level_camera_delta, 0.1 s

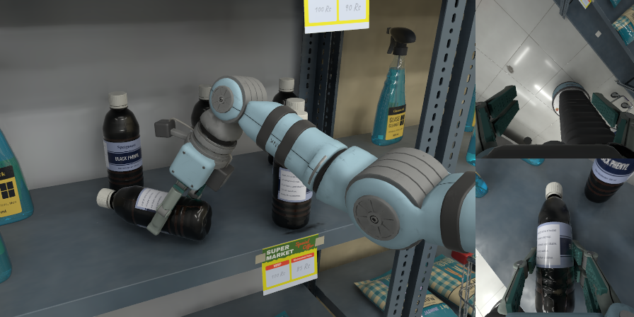R -109 339 580, -48 86 16, 36 3 93, 53. L -271 368 -65, 0 100 0, 34 0 94, 120. Camera 372, 0 38 92, 100 -1 0

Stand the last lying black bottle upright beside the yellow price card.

R500481500504497512482 L501500500
